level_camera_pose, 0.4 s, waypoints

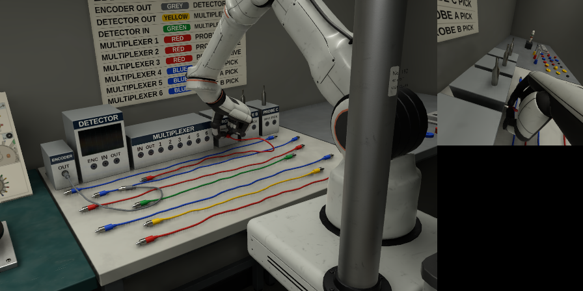R 9 443 1307, -17 93 32, 89 0 46, 0, tips 23 52 154, 26 77 157, 10 64 89, -14 61 79, -31 59 72. Base. Camera 482, -2 34 94, 100 4 0
R502611577483593532589500546000t500500500i500500500m500500500r500500500l500500500 B500500500

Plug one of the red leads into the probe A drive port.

R502610577483593533588500547000t500499500i500501500m500500501l500500501
